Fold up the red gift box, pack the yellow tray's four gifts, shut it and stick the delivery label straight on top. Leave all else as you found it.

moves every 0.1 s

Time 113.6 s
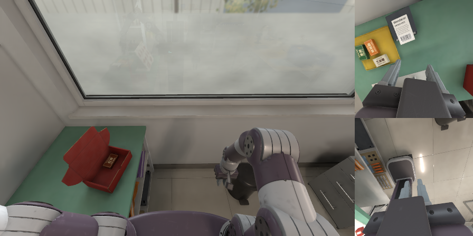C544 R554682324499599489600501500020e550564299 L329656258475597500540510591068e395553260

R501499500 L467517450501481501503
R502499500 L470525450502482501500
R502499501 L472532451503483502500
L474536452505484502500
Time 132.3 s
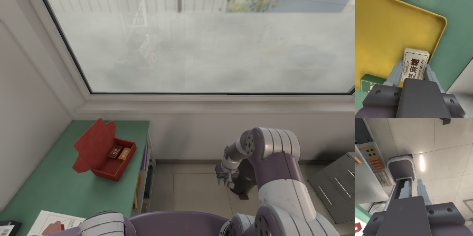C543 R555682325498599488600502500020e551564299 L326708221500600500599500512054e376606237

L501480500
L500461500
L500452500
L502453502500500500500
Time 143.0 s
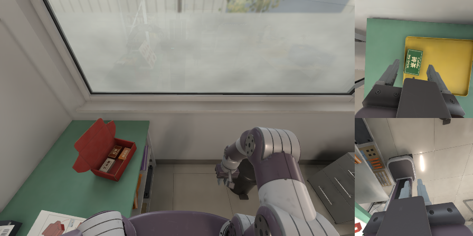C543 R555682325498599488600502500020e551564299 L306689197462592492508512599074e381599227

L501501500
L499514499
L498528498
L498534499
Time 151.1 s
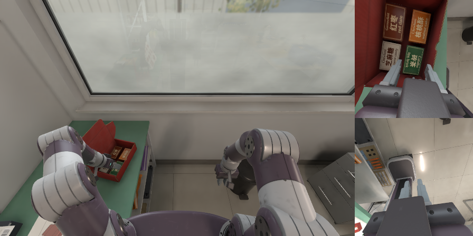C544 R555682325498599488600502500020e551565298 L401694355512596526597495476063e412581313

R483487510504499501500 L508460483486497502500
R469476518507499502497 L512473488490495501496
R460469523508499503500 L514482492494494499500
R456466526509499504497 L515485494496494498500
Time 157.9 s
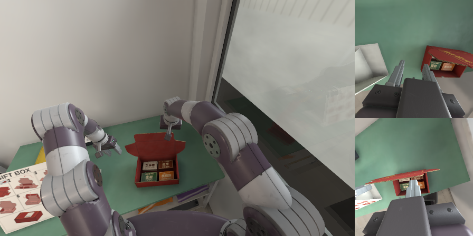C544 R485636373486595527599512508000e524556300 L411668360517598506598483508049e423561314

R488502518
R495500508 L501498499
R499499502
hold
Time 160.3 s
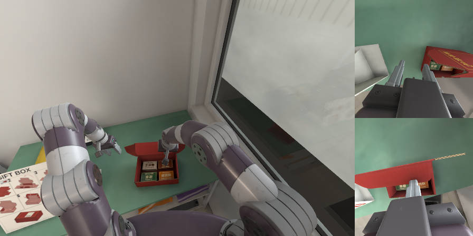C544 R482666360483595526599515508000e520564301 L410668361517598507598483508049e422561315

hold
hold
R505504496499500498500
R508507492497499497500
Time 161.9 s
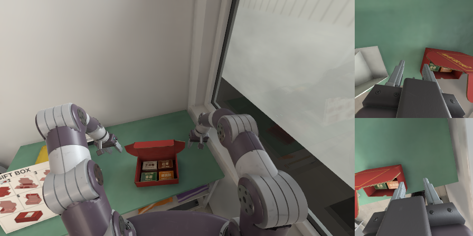C544 R521670373482598503598517509049e538569315 L411668365516598507598483508049e422562316

R495499527 L505500517
R496499512 L502499507
R499498503 L501498500
hold
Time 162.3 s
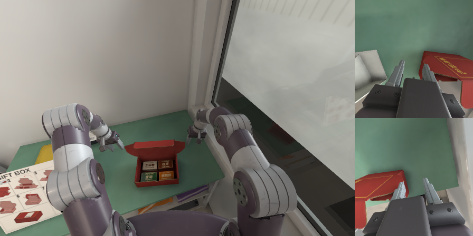C544 R520669379483598504598517509049e537573320 L412668368517598507598483508049e423564318

hold
hold
hold
hold
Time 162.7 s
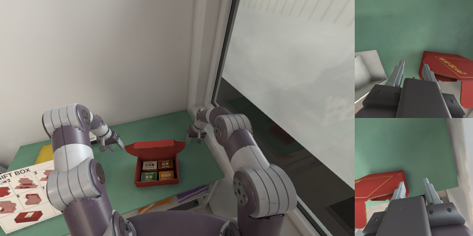C544 R520669379483598504598517509049e537573320 L412668368517598507598483508049e423564318

L501499499
R500499499
hold
hold
hold
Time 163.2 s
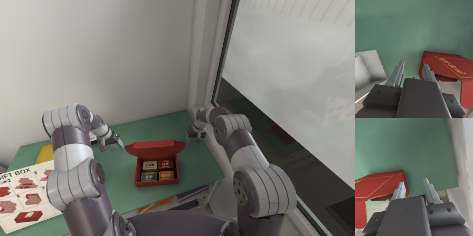C544 R520669379483598504598517509049e537573320 L412668368517598507598483508049e423564319

R496499496 L505500499
R491499492e496502495 L509501498e502500501
R491500488 L510501493
R493500484500499501500 L510500487
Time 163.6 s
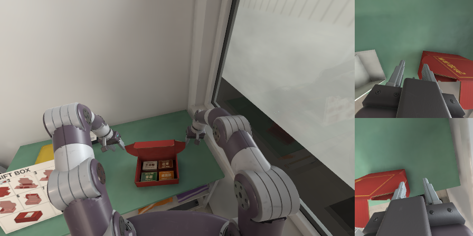C544 R518669377483598504598517509047e536573318 L414668368516598507598483508047e424563318

R492501482500496501503 L512501484500503499503
R492501483501490500500 L513501484501509499500
R489501486504479500500 L515501487503521500500
R488502489505469500500 L515501492505531501500
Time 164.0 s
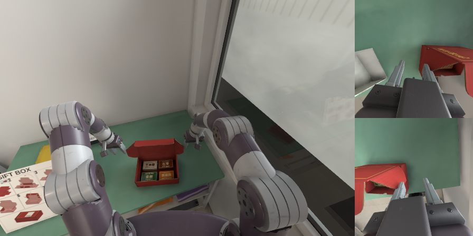C543 R515669371483598504595516525049e535570315 L418668362517598507598484492049e426560317

R487502495506462501500 L516502497507538500500
R485502500508459503500 L516502503509541499500
R482501503510455503500 L518500506510545499500
R479499505511452503500 L521498508511548499500
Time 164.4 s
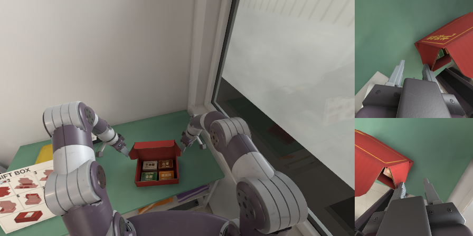C544 R508670370478598504563511577049e533571314 L424669363521598507576488436049e428560316

R477497505512451502500 L524497509512549500500
R477497505512454502500 L523497509512546500500
R485497503508471501500 L515497505508529500500
R495499500503490501500
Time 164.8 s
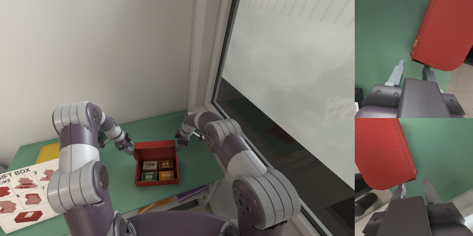C544 R499669372474597503506499600049e530574315 L433668366525597507524501403050e432561318

L502499500501501500500
hold
R499498499501498500500 L503499499501502500500
R492498498505484500500 L511499500505517501500
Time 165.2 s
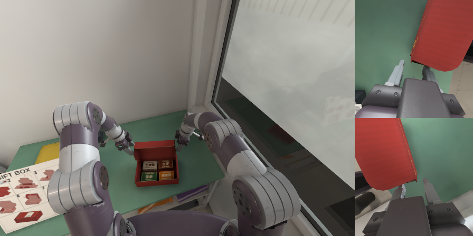C544 R499669372474596503505498600049e530574315 L433668366525597507522502402050e432561318

R486498496508472499500 L518498499508530502500
R490501489506478499500 L515500492506522501500
R496505482 L508504484502508500500
R501510478 L504510479
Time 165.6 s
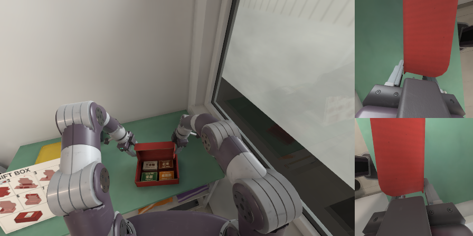C544 R495670369475597503476490597049e528574312 L438668364525596507492510401050e435560317

R502515477 L503514477
R502516480 L503516480
R502516484 L502516484
R501517488 L502517487
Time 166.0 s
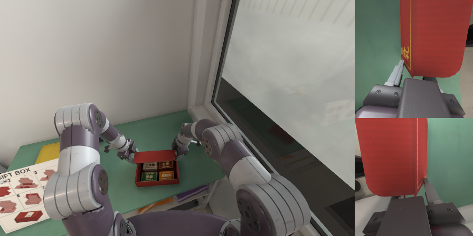C544 R495676361474597504476490597050e528574310 L439675356526596508492510401050e434561316

R501518490 L502518490
R502518493 L501518492
R502518495 L500518494
R502517497 L499518496
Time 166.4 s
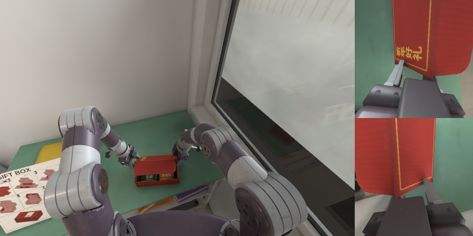C544 R496684358474597503476490597051e527578311 L439682353526596508492510401051e433566318

R502514498 L499515497
R502508498 L500508497
hold
hold
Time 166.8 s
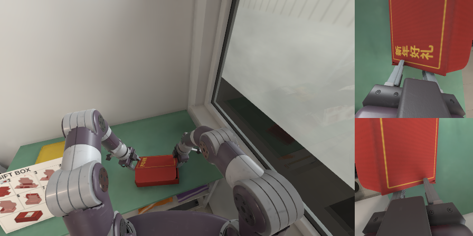C544 R496688358474597504476490596050e527580312 L439686353526596508492511401050e432569320

hold
hold
R514490487499504496500
R524479475498508491514
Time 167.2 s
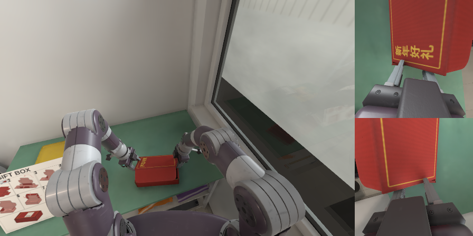C544 R499687355476597504477491597049e528578310 L439686352526596508492510401050e432569319

R515469474496509488500e498470479 L501501498
R498467480494509486531e489478484
R476479487496507488500e478491493
R459493493498504492500
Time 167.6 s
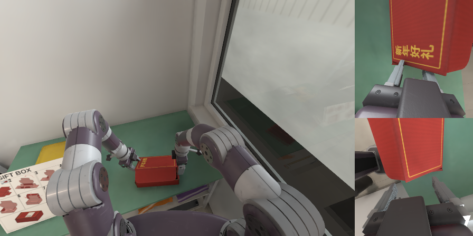C544 R498676347494600501489499599094e523570303 L439687353526596508492510401050e432570320

R452500495500502495500
R455503495501502496500
R467507495503502498500
R480511497504501500497
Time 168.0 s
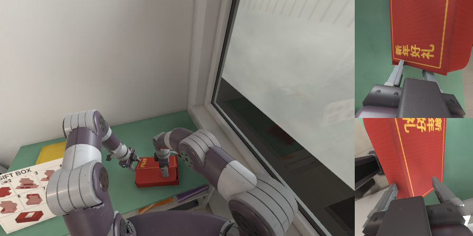C544 R480679345501600502492498600094e512575303 L439688352526596508492510401050e432570320

R491511499498500501500
R497509501493500501491 L499499497499499501500
R500508504499500501500 L487491485498496503500
R500506505508500501490 L475484475498493505509
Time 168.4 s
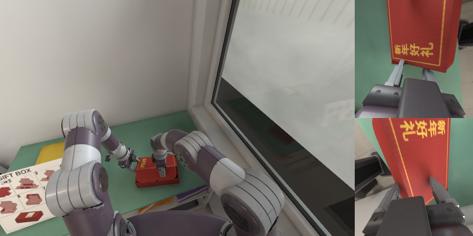C544 R477683345500600498492502600082e509579305 L436687350524597507494509401050e431568318

R501503501510500501500 L477485483500493508500
R501502499508500501500 L485492499502494510500
R501503501506500501500 L490496510503495512500
R502504502505500500500 L490497512503495512500
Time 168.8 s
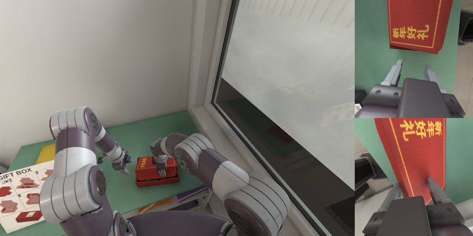C543 R477684347499599510492490599072e509578304 L428683348510599511502511401059e432563316

R501503501505500500500 L489497511503496512500
R500503500506500501492 L489497511504496511493
R500504500508500501500 L487497521510496508500e502501504
R502505499509500501500 L482497534516496506500
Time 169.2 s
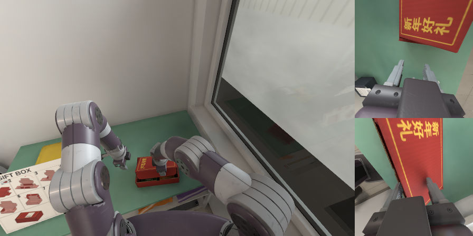C544 R477685347498598519492481598065e510578300 L423681355494598519506520402052e433561319

R501506499510500501492 L478498539518496506500
R501507499509500501500 L476499541518497506500
R501508498508500500500 L477501541518498506500
R501507497506500500500 L481500534517498506500
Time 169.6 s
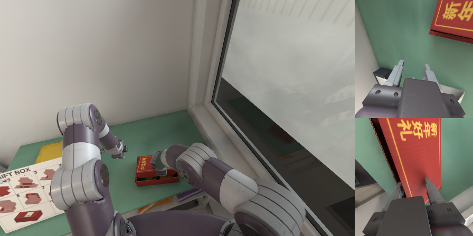C544 R477687347498595532492468594058e511580296 L414680373486589543508544411052e430566322

R501505497502500501500 L485500524513498505497
R501503497499500501500 L488499517511498504500
R501503497497500500500 L490499515510498503500
R501504497 L490499515510498503500
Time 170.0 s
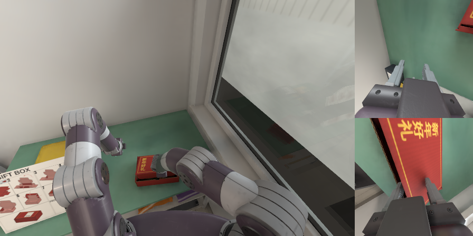C544 R477688346497594534492466594059e511581295 L408681382480580557508559420049e428571324

R501504497497500500500 L489500514509498504500
R501503495496500500503 L485500516510496504500
R502503490494500500500 L476500520511491506500
R503502485493500499518 L466500522512487508500
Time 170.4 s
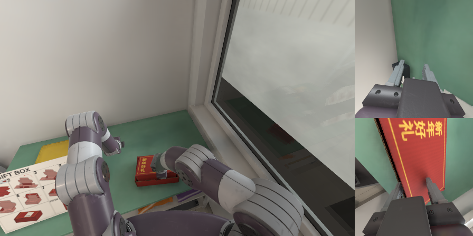C544 R477689345497595530492470595063e510580296 L403681388474571565508569428049e426578326

R503507485493500499500 L457499521511481510500
R502512488494501500504 L450499518510475511496
R503516490494500500500 L446501512509474511500
R502516493494500499500 L444502506507476511495
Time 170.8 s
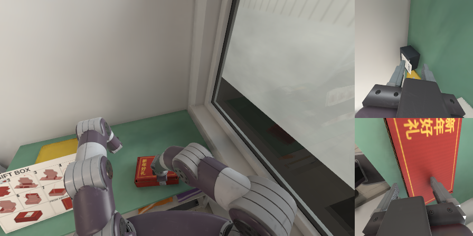C544 R478694339498598521492479597085e508581298 L380682398442553562518582446045e425591331

R502513495 L442503496506479511500
R502510496498500500500 L442504487505484510497
R502506497 L459502487503490507500
R502505497 L482500493
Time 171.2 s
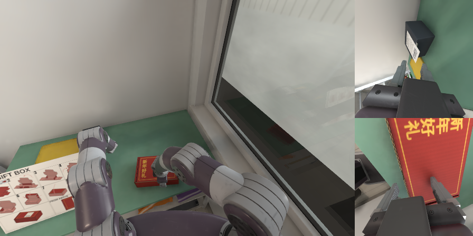C544 R478697339498598519492481598085e507584299 L358684396423541550519588456040e418603332

hold
hold
R502504497
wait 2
L500498499
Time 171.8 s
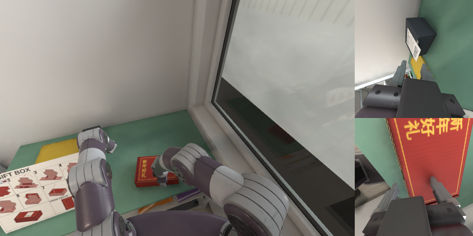C544 R478697339498598520492480598085e507584299 L356684396423540549518588457040e418604332

hold
hold
R505483498
R511465501496500500496
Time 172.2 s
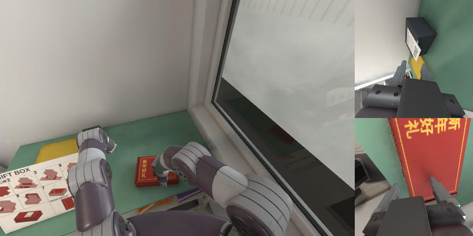C544 R479693339498598519492481598084e508582298 L356684395423540549518588456040e418604332

R525467510494500502500
R540481516491499504483
R549490521493500502500
R552493524497500499482
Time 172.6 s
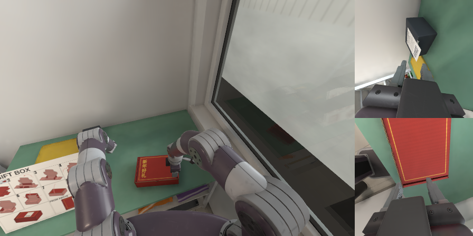C544 R493686345495599510492490599064e518573304 L356683396423540549518588456040e418604332

R553494524498500498500
R553494522497500497482
R553494522497500497500
R550495521497501497500
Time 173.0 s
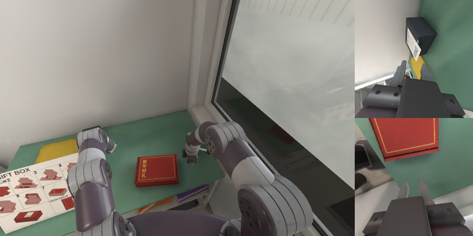C544 R518683356497600504491495600028e530572310 L356683395423540549518588457040e418604332

R533496514
hold
hold
R501499499500500499482
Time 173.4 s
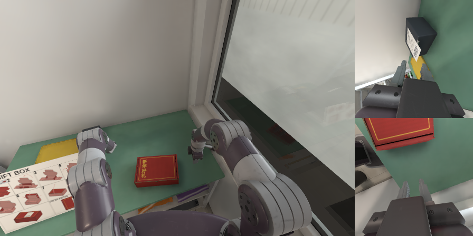C544 R523683358499600504492496600028e534572312 L356683395423540549518588457040e418604332

hold
hold
hold
L501498499
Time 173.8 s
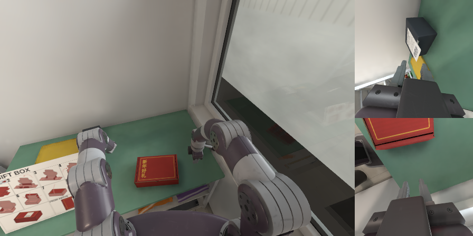C544 R523683358499600503492497600027e533572312 L356683395423540549518588456040e418604331

hold
hold
hold
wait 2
L491511506
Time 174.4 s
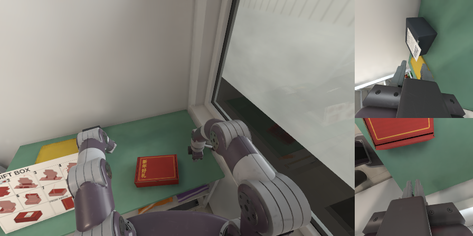C544 R523683358499600503492497600010e533572312 L356684396423540549518588457040e418604332

L481522512500500500494
L478523513500500500500
L480514513501500500489
L483507511
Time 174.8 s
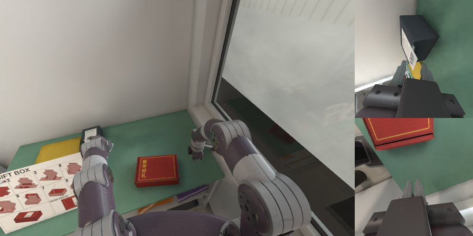C544 R523683358499600503492497600010e534572312 L347692401422540548519588457040e415619331

L486502509
L492500505500501500500
hold
hold
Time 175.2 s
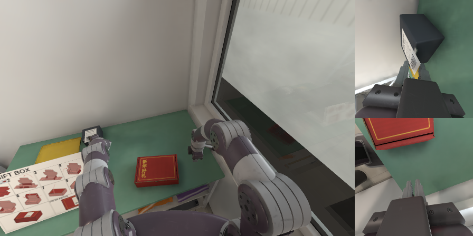C544 R523683358499600503492497600010e534572312 L343693404423540549518588457029e413625330

L502499498500500500497
hold
L501498499
L501498499500500500474
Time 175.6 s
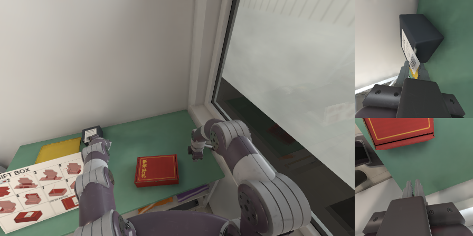C544 R523683358499600503492497600010e533572312 L343693404423540549518588457013e413625330

hold
hold
R499500501
hold
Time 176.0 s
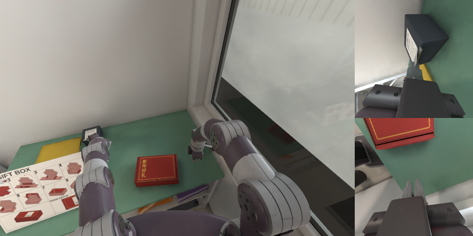C543 R523683359499600503492497600010e533573313 L342690406422538549517590459000e413624331

hold
hold
L501504498
L501498498
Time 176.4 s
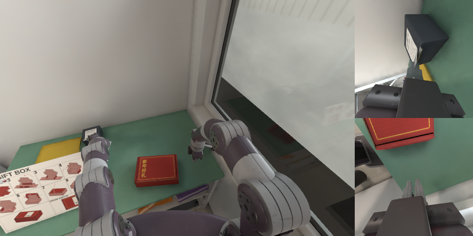C544 R523683359499600503492497600010e533573313 L343690405422538549517589459000e413623331

L501493499
L500488501
L499483502
L499482504
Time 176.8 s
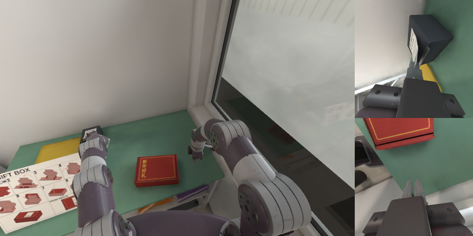C544 R523683359499600503492497600010e533572312 L343685406422540549518588457000e413618331

L498482504
L498480505
L498478504
L500476504
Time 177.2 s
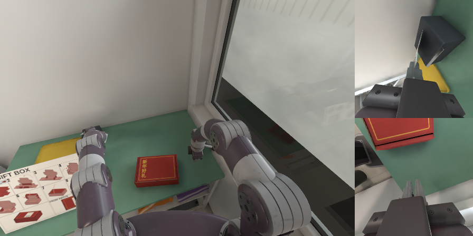C544 R523683358499600503492497600010e534572312 L342678408423540549518588456000e413613331

L503472499
L509471493
L525480485500502500500
L542492478499503500500
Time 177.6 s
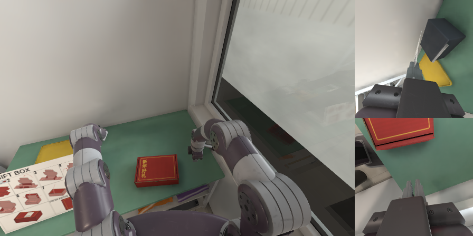C544 R523683358499600503492497600010e534572312 L347668405423540550518588456000e415599331

L551498475499503500500
L554500474499503500500
R500499499 L554502474499503500500
L554502474499503500500
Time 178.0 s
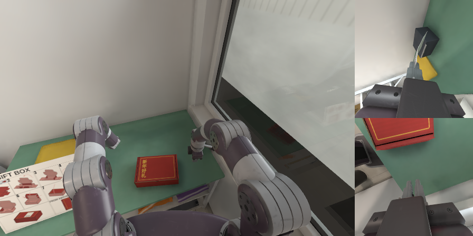C544 R523683358499600503492497600010e533572312 L372669393426541554515588454000e424586330

L554502474499503500500
L554501474499504500500
L554501474499504500500
L554502474499503500500
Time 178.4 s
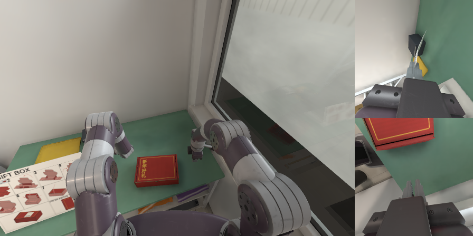C544 R523683359499600503492497600010e533572312 L395670383430542557513587452000e437580330

R500500499 L553502474499503500500
L553502475499504500500
L554502475499504500500
L554501474499503501500
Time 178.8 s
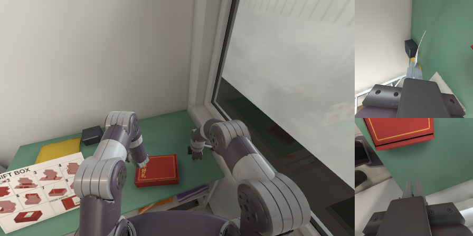C544 R523683359499600503492497600010e533572312 L418671372433543561511586450000e453578329

L554501474499503501500
R500499498 L554502474500504500500
L553502475500504500500
L553502475499504500500
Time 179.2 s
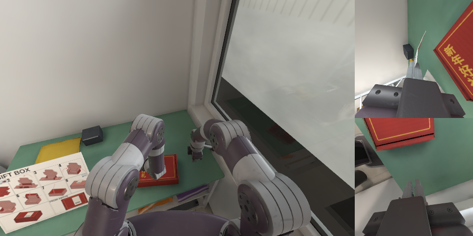C544 R522683358499600503492497600010e533572312 L440672361436543564508586449000e474578324

L553502475499504500500
L553502475499504500500
R499499499501499500500 L551502475499503500500
L545502478499503500500
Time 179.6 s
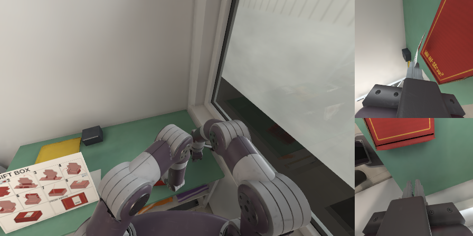C544 R522683358499600504491496600010e532572312 L463672351440544567505585448000e495579312

R499499499500500500500 L530501485
L514501493
L504501498
hold
